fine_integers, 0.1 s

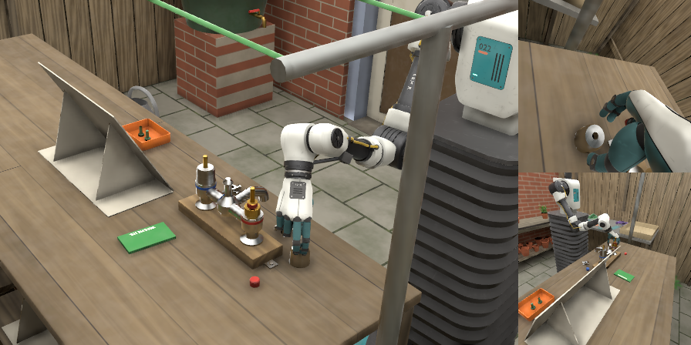R 538 -136 61, 0 0 -100, 76 65 0, 58, tips 15 10 124, 24 83 126, 6 83 125, -10 41 66, -21 40 60. Base. Camera 1464 645 949, -61 -60 -51, -71 70 2
53833,-13581,6104,-13181,-28516,-6,5757,1510,1037,12438,2392,8275,12565,628,8313,12535,-1016,4067,6639,-2117,3950,5984,0,0,0

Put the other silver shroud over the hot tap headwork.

53805,-13600,3654,-13197,-28516,-13,5798,1517,1043,12439,2393,8359,12564,626,8325,12532,-1018,4066,6635,-2175,3958,5946,-3,-2,0
